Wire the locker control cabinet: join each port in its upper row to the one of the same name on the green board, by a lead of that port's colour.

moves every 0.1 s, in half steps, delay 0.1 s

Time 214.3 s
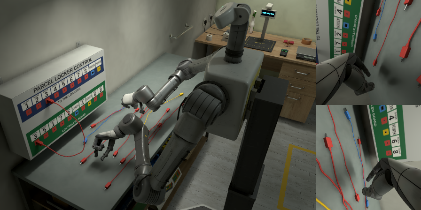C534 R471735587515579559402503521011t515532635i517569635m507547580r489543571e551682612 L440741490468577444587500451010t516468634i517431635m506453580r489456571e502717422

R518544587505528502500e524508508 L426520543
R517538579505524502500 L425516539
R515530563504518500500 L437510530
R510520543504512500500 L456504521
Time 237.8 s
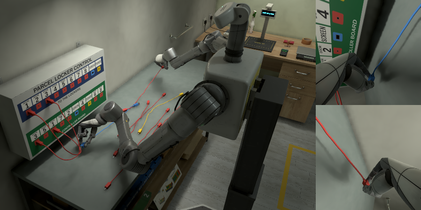C534 R518731719530577557411500546003t516538634i517565636m507549569r489546561e592649638 L415743514473577442591500458004t516464634i517436635m507451568r489454561e487708452

R507494506
R508494505 L500498494
R507494506 L500498494
R509494507 L499498492
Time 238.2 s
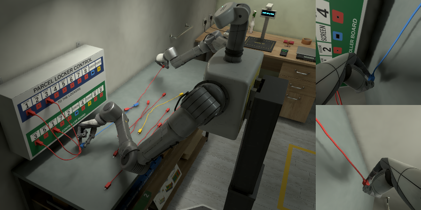C534 R519730721530576557411500546003t516538634i517565636m507549569r489546561e592649639 L414743513473577442590500457004t516464634i517436635m507451568r489454561e487708451

R507494508
R509494507 L498498494
R507494506 L498498494
R508494505 L500498494
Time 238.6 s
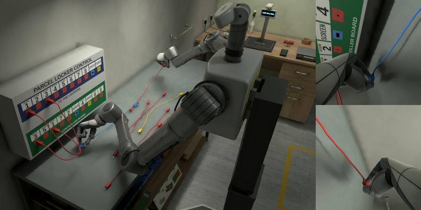C534 R520730723530576557411500546003t516538634i517565636m507549569r489546561e592649639 L414743512473577442590500457004t516464634i517436635m507451568r489454561e487708450

R507494506 L500498494
R509494507 L499498492
R507494506
R508494505e487498500 L500498494
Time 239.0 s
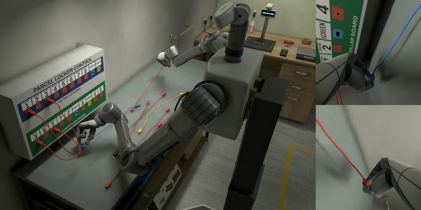C534 R522729726530576557411500546003t516538634i517565636m507549569r489546561e592649639 L414743511473577442590500457004t516464634i517436635m507451568r489454561e487708450

R507494506 L498498494
R509494507 L497500493
R508496505
R509494507 L500498494
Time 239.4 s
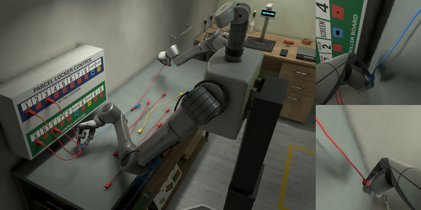C534 R523729727530576557411500546003t516538634i517565636m507549569r489546561e592648639 L413744511473577442590500457004t516464634i517436635m507451568r489454561e487708449

R509494507 L500496494
R508494504 L500498494
R504494500
R501496497
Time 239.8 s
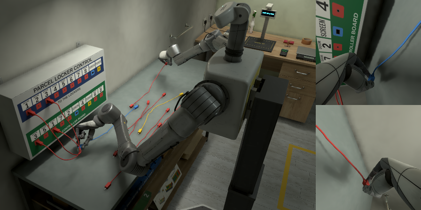C534 R524728729530576557411500546003t516538634i517565636m507549569r489546561e592648639 L413743510472577442590500457004t516464634i517436635m507451568r489454561e487708449

hold
hold
R514504508
R527512520500502500500
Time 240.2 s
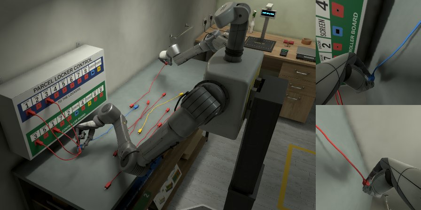C534 R524728729530576557411500546003t516538634i517565636m507549569r489546561e592648639 L413744510473577442590500457004t516464634i517436635m507451568r489454561e487708448

R543526539
R553536549500504500500 L501498497
R547550534500506500500t500507498i501491497
R531558510t501509497i502489496m500500499
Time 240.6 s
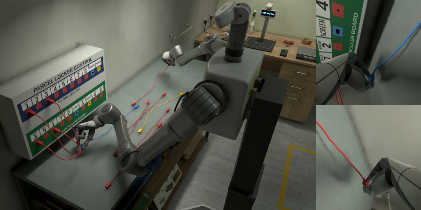C534 R532734737531577556412500548003t516538634i517565636m507549569r489546561e589654637 L413743510472577442590500457004t516464634i517436635m507451568r489454561e487708449

R515566488503504501500t501511497i502488496
R505568474502506499500t501510497i502490497r500500499 L500498496
R501562474t501512496i502489496
R500546483t501513496i502487496
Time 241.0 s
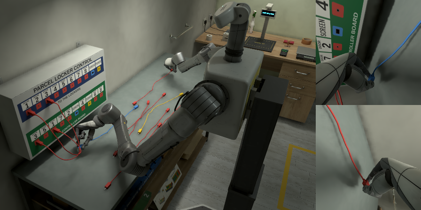C534 R536750737533577555414500551003t516537634i517564635m507549568r489546560e583671630 L413743510472577442590500457004t516464634i517436635m507451568r489454561e487708448

R503530490t501508498i501492498
R502514493t500506498i500493498
Rt500506498r500500501
R503498490t500508498
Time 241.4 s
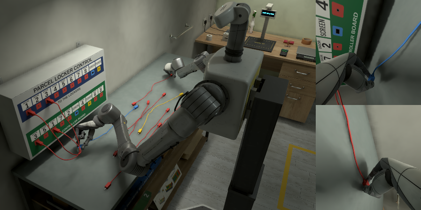C534 R536756736533577555414500551003t516537634i517564635m507549568r489546560e576677626 L413743510473577442590500457004t516464634i517436635m507451568r489454561e487708448

Rt501510497i502491497
Rt500508498i501492498
Rt500507498i501493498
R501498491t500502499i500498499
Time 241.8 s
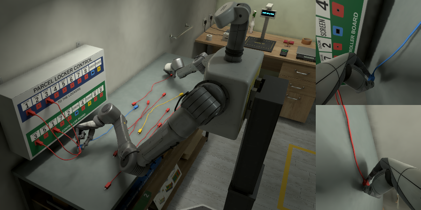C534 R536756736533576555414500551003t516537634i517564635m507549568r489546561e576678625 L413743510472577442590500457004t516464634i517436635m507451568r489454561e487708448

Rt500499500i500501500
R500496494
Ri500502500
R504492488t500499500
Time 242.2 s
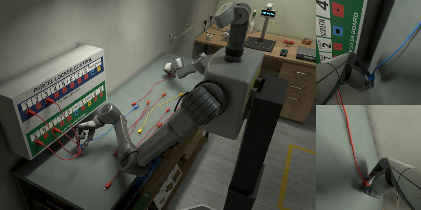C534 R535756736533576555414500551006t516535634i517564635m507549568r489546561e574679624 L413743510472577442590500457004t516464634i517436635m507451568r489454561e487708449

R503476484t500498499i500505500
R496456474t499497499i499504500e577428550
R488442462501500502500i499503500m500500502r500499503e566420546
R478444442t500498500m500499508r500498506
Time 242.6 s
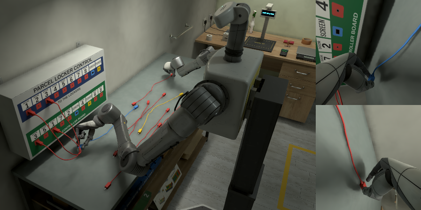C534 R535751733534576555414500552010t516533634i516569635m507549568r489546561e585671631 L413743510472577442590500457004t516464634i517436635m507451568r489454561e487708448

R465454425t500499501m500499505r500497507
R457468414498500501500m500497505r500499506
R452480407m499498504r500500504
R451486403r500500503
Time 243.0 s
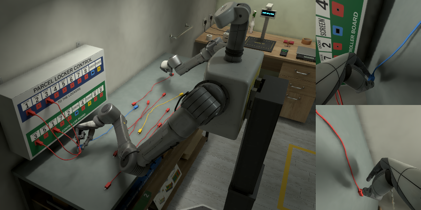C534 R527743719533576555414499552011t515531634i516570635m507546575r489544569e595658636 L413744509473577442590500457004t516464634i517436635m507451568r489454561e486708448

R450486401500498500500e493490503
R450484401m500501502e486490503
R450484401
R450488401m500501502
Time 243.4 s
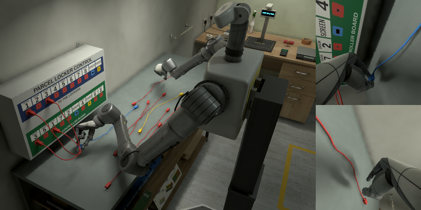C534 R517741699532576556414499551010t515531634i516570635m507545578r489543571e595655637 L413744510473577442590500457004t516464634i517436635m507451568r489454561e486708448

R449488404
R451490403m500501502e464512494
R451492403e457514493
R451498403e453522490
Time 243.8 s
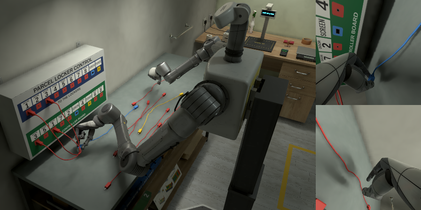C534 R506739679532577556414499551011t515531634i516570635m507546580r489543571e591656637 L413743510473577442590500457004t516464634i517436635m507451568r489454561e486708448

R449504404e449530485
R451508405e446534482
R451508405e443534479
R451508403
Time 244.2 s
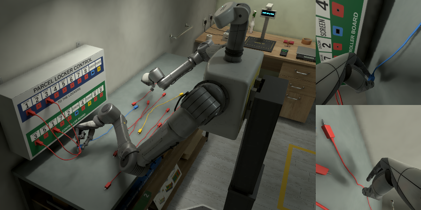C534 R494741658532577555414499551011t515531634i516570635m507547580r489543571e579663633 L413744510473577442590500457004t516464634i517436635m507451568r489454561e486708449

R451508403
R451510405
R451510405e433534463
R449508404e429532458
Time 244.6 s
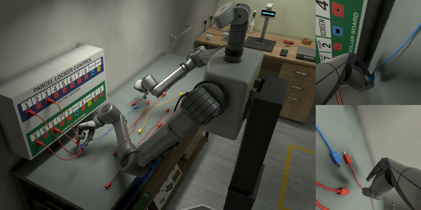C534 R484743638532577555414499551011t515531634i516570635m507547580r489543571e567671627 L413743510473577442590500457004t516464634i517436635m507451568r489454561e486708449

R451508405e431532453
R457508414e437530453
R464506426e446524458
R474504448
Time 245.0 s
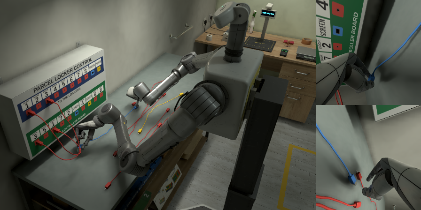C534 R475745622533577556414499551011t515531634i516570635m507547580r489543571e557676620 L413744510473577442590500457004t516464634i517436635m507451568r489454561e487708449

R485502467
R494500483
hold
R502498499500502500500
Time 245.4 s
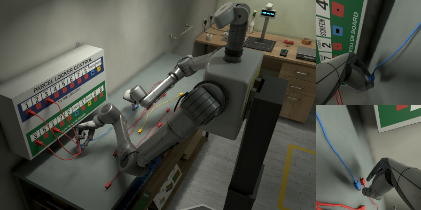C534 R472746616533577555414500551011t515531634i516570635m507547580r489543571e552678615 L413743509473577442590500457004t516464634i517436635m507451568r489454561e487708449

hold
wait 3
R502498499
R503498501
hold
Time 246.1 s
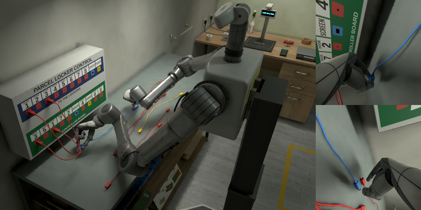C534 R472746616533577555414500552011t515531634i516570635m507547580r489543571e552678615 L413743509473577442590500457004t516464634i517436635m507451568r489454561e487708449

hold
hold
R503506503500502500500
R505516507500506500500
R504526509500508500500
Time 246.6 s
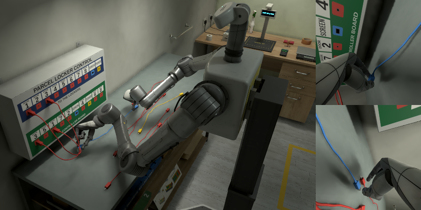C534 R472746617533577555415500552011t515531634i516570635m507547580r489543571e552679615 L413743509473577442590500457004t516464634i517436635m507451568r489454561e487708449

R504532509500508500500
R504532505500506500500
R503526501t500502500i500499500
R502516499t501505500i501496500
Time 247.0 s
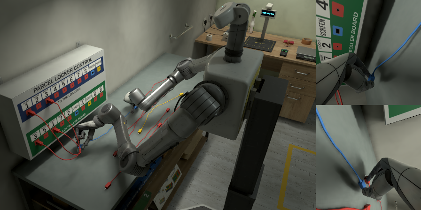C534 R473753619537577553418500557011t515531634i516570635m507547580r489543571e552682612 L413744510473577442590500457004t516464634i517436635m507451568r489454561e487708449

R501510497t501505500
R502504499t501505500i500496500
Rt501505500i500496500
Rt501505500i500496500
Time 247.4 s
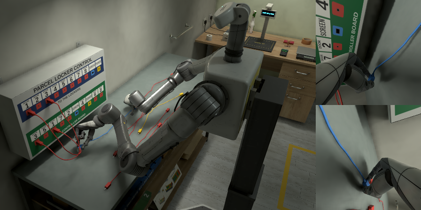C534 R473756619537577553418500557004t516537635i517566635m507547580r489543571e551683611 L413743509473577442590500457004t516464634i517436635m507451568r489454561e487708449

Rt500504499i500497499
R502500499t501510496i502491496m500500497r500500498
Rt501515494i502486494r500500497
Rt500509497i501492498m500500496r500500497
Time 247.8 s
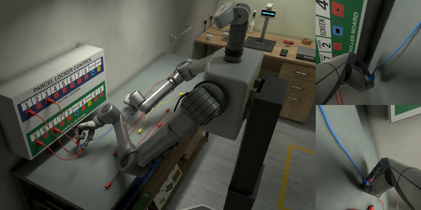C534 R473756619537577553418500557002t516538635i517565635m507547580r489543571e551683611 L413744509473577442590500457004t516464634i517436635m507451568r489454561e487708449

Rt501511497i501492498m500500497r500500497
R501496497t501513496i502489497m500500497r500500497
R505488496t501515495i502487495m500500497r500500497
R509474495t501513496i502488496m500500497r500501497e500486511 L502498499498502501500
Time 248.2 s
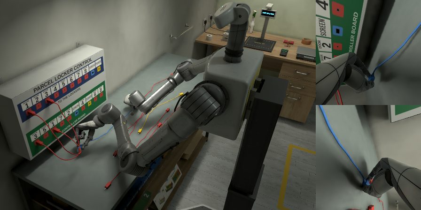C534 R473756619537577553418500557002t517538634i517565635m507547575r489543566e552683611 L413744509473577442590500457004t516464634i517436635m507451568r489454561e487708449

R514456491500496500500t500507498i501493498m500500497r500501497e506476521 L502498499493506498500
R518438485500492500500t500506498i501494498m500500497r500501497 L502498499488510496500
R525426480500488500500t500508498m500500497 L502498499481514494500
R528420477500484500500t500510497i501491497m500500497r500501498 L504498500476520492500
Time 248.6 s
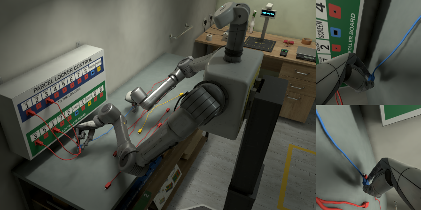C534 R475748617535577554416500554002t516538634i517565635m507547572r489544563e554679616 L413744510471574439589497454004t516464634i517436635m507451568r489454561e486708449

R526426477499480498500t501512496i502490497m500501497e524462536 L506496504470524490500
R522436479499478498500t501513496i502488496r500501499e520462531 L509492507468526489500
R516450481502478499500t501514495i502486495r500501499e515468524 L513486512467526487500
R509462484502478499500t501516495i502484495 L517480517467526487500
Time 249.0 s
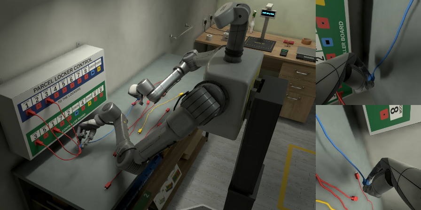C534 R480732613526577558409500540002t517539634i517565635m507548568r489546561e561671624 L413742511464561429578478441004t516464634i517436635m507451568r489454561e482704451

R503474486500478500500t501516495 L519476521468526489500
R502478489499478498500t500513496i502487496 L519474523468528489500
R502480489499478498500t500508497i501492497 L521472522466526489500
R500480487500478500500t500506498i501494498 L521472522466526489500
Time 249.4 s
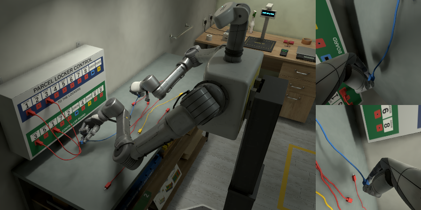C534 R481727610516577562403500525002t517539634i517565635m507548568r489546560e564666628 L417737515454547424563457435004t516464634i517436635m507451568r489454561e479701455

R500482487500478500500t500506498 L520472520467526487500
R500480487500478500500t500507498 L520472520467526487500e481476524
R500480487500478500500t500507498m500500501r500500501 L522470519468526489500e481474524
R502480489498478501500t500507498 L522472518468526489500t501489497i501507498
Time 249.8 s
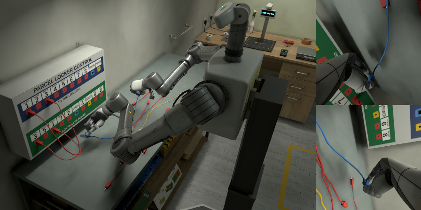C534 R480724608508577564401500511003t516538634i517565635m507548568r489546560e566663630 L420732519445534424548439437004t516464634i517436635m507451568r489454561e477698459

R501480487498476501500t500507498 L520472518468526489500t501490497
R501480487500476500500t500507498i501493498 L520472518466526489500t501492497i501506498
R500480487500478500500t500506498e511472513 L522470519466526489500t501492497
R500480489500478500500t500506498 L522472518467526487500t501492498
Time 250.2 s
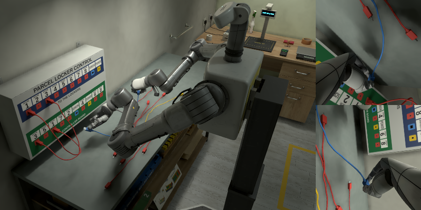C534 R479720606497577564400500495003t516538634i517565635m507548569r489546561e570659632 L424726524432521430531422446003t516463634i517436636m507451568r489454561e474694463

R500480489500478500500t500507498 L519472516467524487500
R500480487500478500500t500507498 L519470516466524489500
R500480489500478500500t500507498 L517472517466526489500
R500482489498480501500t500507498 L511476519468526489500
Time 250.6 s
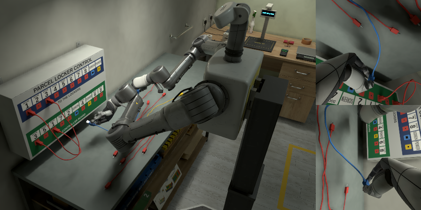C534 R479716604487577563402500479003t516538634i517565635m507548569r489546561e573654635 L427719528421511439515408463003t516463634i517435635m507451568r489454561e472689467

R501486491498484501500t500507498 L497484520468526489500
R499490492500488500500t500507498 L482492520468526489500
R500494496t500507498 L463500520470522490500t501492497i501508498
R501496497500498500500t500507498 L451504523478518491500t501490497i501510497
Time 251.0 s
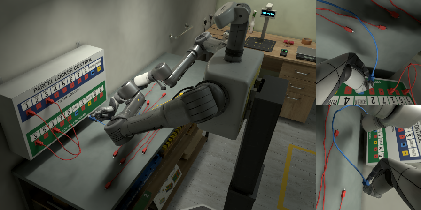C534 R478714603479577560406500467003t516538634i517565635m507548569r489546561e576650636 L426716534412505454503401485003t516463634i517435635m507451568r489454561e469684471

Rt500507498 L451506523485514493500t501488496i502512496
Rt500507498 L458504518490510495500t501487496i502513496
Rt500507498 L471502513t501485495i502515495
R500496496t500507498 L481500507t501483494i502516494m500500499
